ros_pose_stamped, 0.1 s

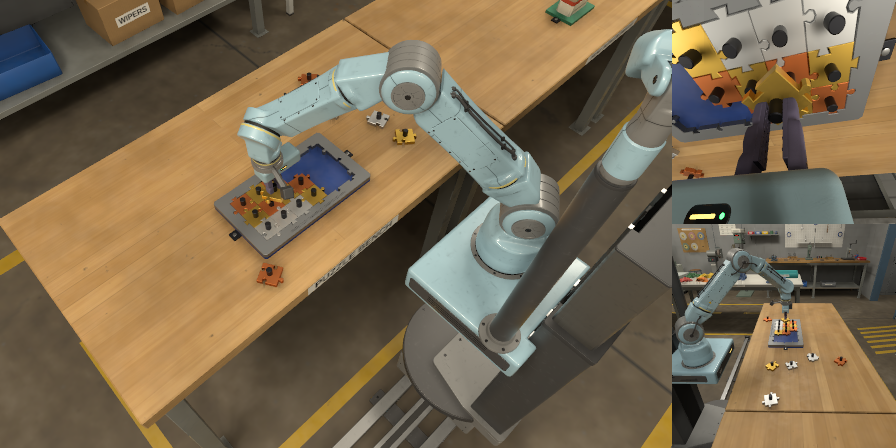R 516 334 88, -1 0 -100, 0 100 0, 13. Base. Camera -117 735 1060, 39 -38 -84, -68 -73 1
pose: {position: {x: 0.5156, y: 0.3344, z: 0.0879}, orientation: {x: 0.001, y: -1.000, z: 0.002, w: 0.003}}
gripper: {position: 0.0132}
base: {forward: 0.0000, left: 0.0000, turn_left: 0.000}

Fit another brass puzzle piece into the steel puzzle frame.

pose: {position: {x: 0.5333, y: 0.3059, z: 0.0889}, orientation: {x: -0.116, y: -0.993, z: 0.006, w: 0.003}}
gripper: {position: 0.0000}
base: {forward: 0.0000, left: 0.0002, turn_left: 0.000}
